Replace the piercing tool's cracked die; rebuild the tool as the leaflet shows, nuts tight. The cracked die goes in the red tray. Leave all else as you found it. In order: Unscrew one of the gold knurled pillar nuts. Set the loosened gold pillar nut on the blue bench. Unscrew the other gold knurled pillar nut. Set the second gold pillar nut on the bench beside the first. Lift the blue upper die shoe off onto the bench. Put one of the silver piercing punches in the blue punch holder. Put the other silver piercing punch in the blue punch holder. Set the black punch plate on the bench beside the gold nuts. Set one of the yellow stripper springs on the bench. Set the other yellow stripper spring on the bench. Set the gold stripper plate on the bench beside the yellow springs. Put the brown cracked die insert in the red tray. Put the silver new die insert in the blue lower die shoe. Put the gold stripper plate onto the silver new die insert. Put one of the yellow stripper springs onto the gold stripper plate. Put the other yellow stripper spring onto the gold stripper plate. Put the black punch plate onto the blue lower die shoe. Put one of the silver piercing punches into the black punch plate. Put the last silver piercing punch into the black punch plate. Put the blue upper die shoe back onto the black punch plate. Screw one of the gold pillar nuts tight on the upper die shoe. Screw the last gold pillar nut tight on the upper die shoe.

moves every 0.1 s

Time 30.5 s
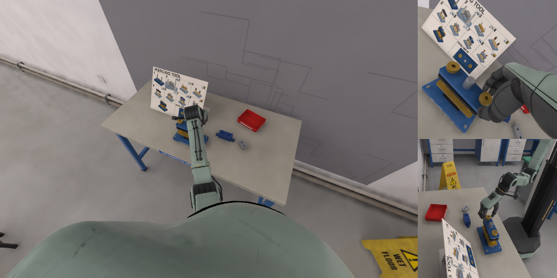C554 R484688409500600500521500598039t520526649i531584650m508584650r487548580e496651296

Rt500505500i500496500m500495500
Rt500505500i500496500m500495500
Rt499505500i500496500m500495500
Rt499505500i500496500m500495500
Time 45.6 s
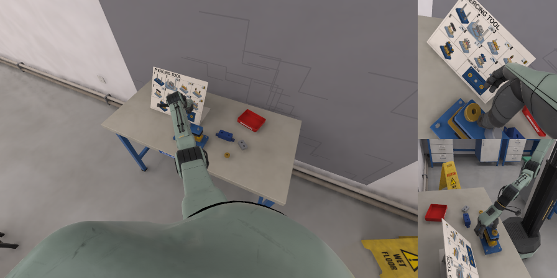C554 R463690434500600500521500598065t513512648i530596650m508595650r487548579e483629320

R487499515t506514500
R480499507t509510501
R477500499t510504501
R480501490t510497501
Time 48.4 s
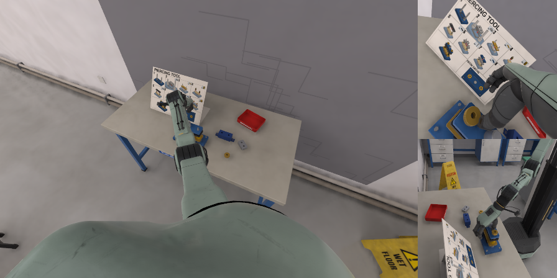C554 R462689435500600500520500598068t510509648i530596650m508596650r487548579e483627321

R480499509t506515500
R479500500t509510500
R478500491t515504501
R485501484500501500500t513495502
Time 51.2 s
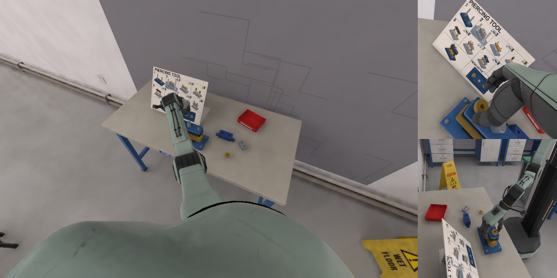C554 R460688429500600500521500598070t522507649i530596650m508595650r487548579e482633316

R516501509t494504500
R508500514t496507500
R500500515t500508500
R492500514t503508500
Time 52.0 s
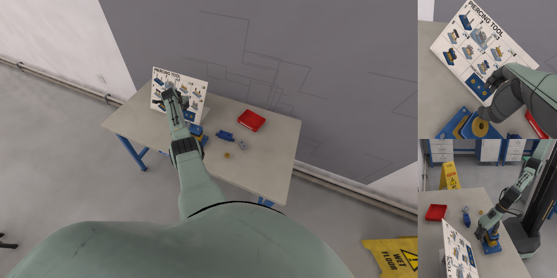C554 R456687437500600500520500598051t519526648i530596650m508596650r487548579e480622324

R491503482t504491501
R500502481t501489501
R509501484t498492500
R514502488t495495500
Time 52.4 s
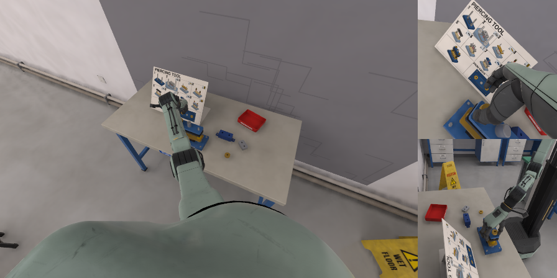C554 R456688430500600501521500598064t526512649i530596650m508596650r487548579e480630318

R510502491t494499500
R503501492t493503500
R499501489t495504499
R498500487t498504499
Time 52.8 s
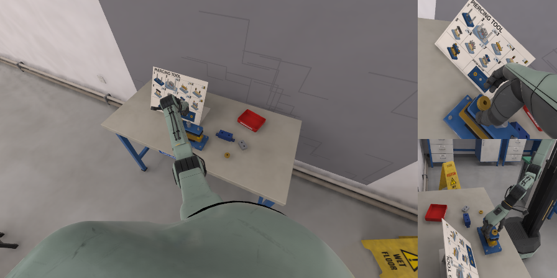C554 R457688425500600500521500598062t518514649i530596650m508596650r487548579e482635313

R498500489t501503500
R499500493
hold
hold
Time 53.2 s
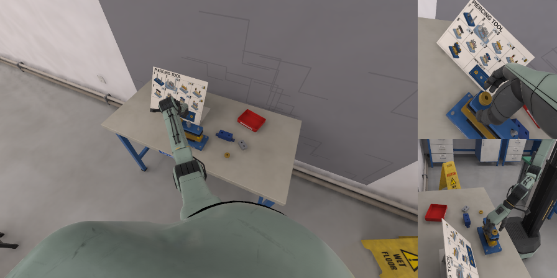C554 R456688423500600500521500598060t519517649i530596650m508596650r487548579e482638310

hold
Rt500503500i500497500m500497500
Rt500505500i500495500m500495500
Ri500495500
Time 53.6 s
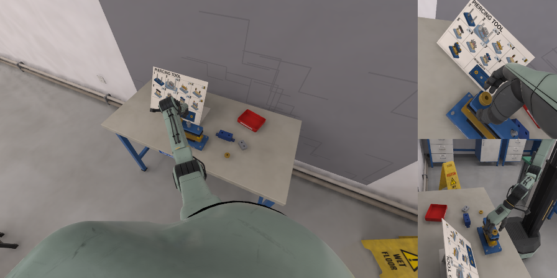C554 R456688423500600500521500598053t520520649i530593650m508592650r487548579e482638311

Rt500504500i500495500m500495500
Rt500504500i500494500m500495500
Rt500504500i500494500m500495500
Rt500504500i500494500m500495500
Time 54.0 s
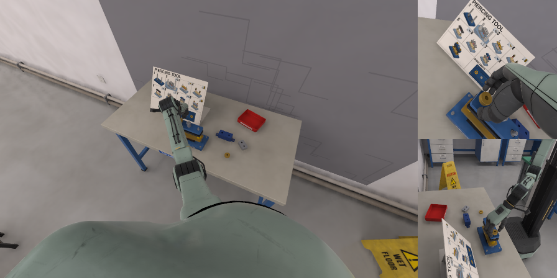C554 R456688423500600500521500598042t520524649i530586650m508586650r487548579e482638311

Rt500504500i500494500m500495500
Rt500505500i500494500m500495500
Rt500505500i500494500m500495500
Rt500505500i500494500m500495500
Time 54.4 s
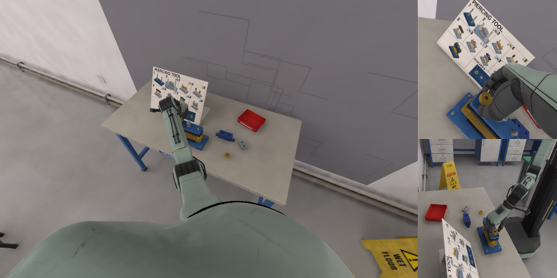C554 R456688423500600500521500598032t520529649i531579650m508580650r487548579e482638311

Rt500505500i500494500m500495500
Rt500502500i500499500m500495500
R500500499t500505499i500496499m500499500
Rt501512497i499493498m500496498r500501498
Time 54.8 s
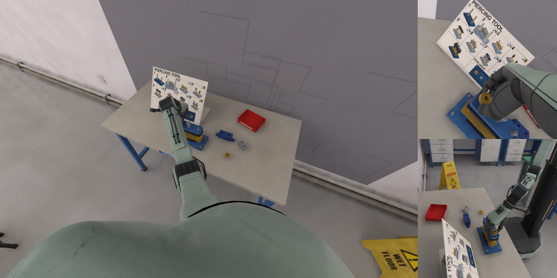C554 R456688423500600500521500598027t520532649i531578651m508578650r487548579e482638311

Rt501515496i499491497m499495497r500500496
Rm499494497
Ri498490497m499493497r500500496
Rt501514497m500493498r500500497
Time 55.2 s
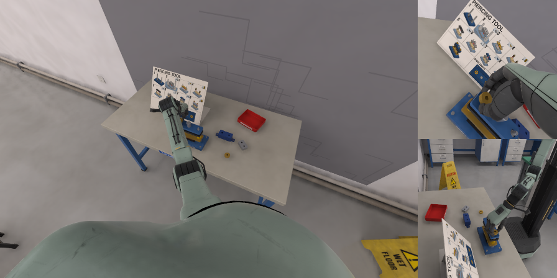C554 R456688423500600500521500598025t519533649i531577650m508577649r487548574e482638310

Rr500500497
Rr500501497
R500496500
R500491499r500501497
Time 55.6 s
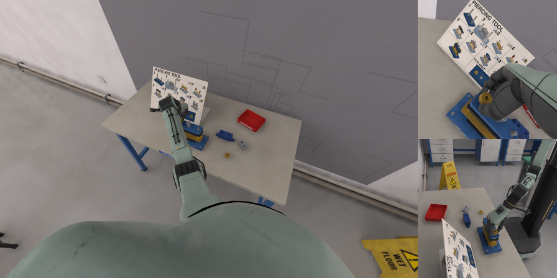C554 R456687423500600500521500598025t519533649i531577650m508577650r487549571e482638310

R501483499
R502476498m500494498r500501497
R508476495500501500500t502516496
R517483490500502500500r500502499
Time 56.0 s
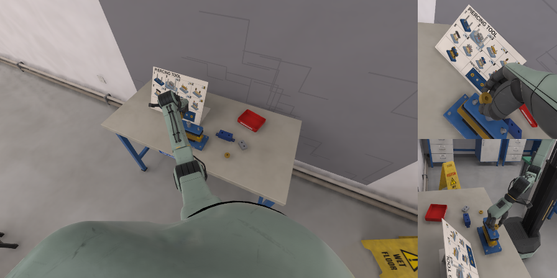C554 R459678421500600501522499598025t519533649i531577650m508577650r487550568e482638310

R528492485499502500500t503518495i499489497m500493497r500502499
R537499480499503500500t503519495i498488497m500492497
R542503476500504500500t503520495m500491497
R545507474500504500500
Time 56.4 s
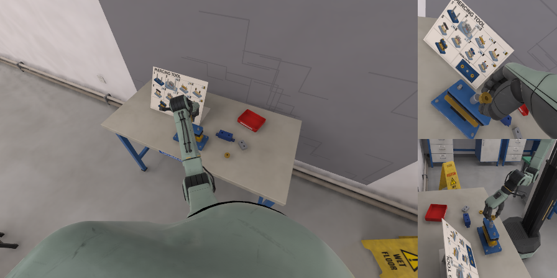C554 R475678411500600501527499596024t519533649i531576651m508576650r487552567e489646302

R545511473499505500500
R544516474499505499500
R542523476499505499500
R539529478499506500500
